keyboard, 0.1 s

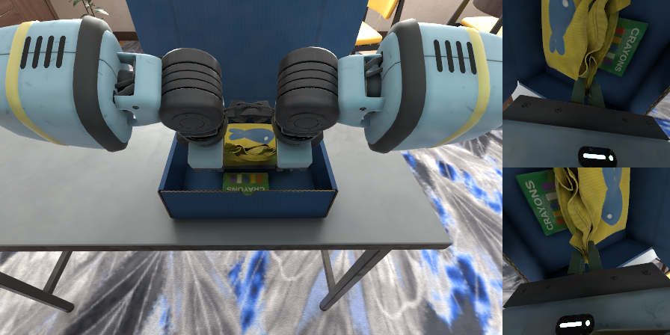R 63 338 333, 0 90 44, -1 -44 90, 8. L -67 340 333, 0 90 43, 1 43 -90, 7. Base. Head 0 49. Camera 421, 0 75 66, 100 0 0

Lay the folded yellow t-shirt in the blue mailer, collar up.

R> f6 s3 k2 x3 L> f6 s3 k2 x2
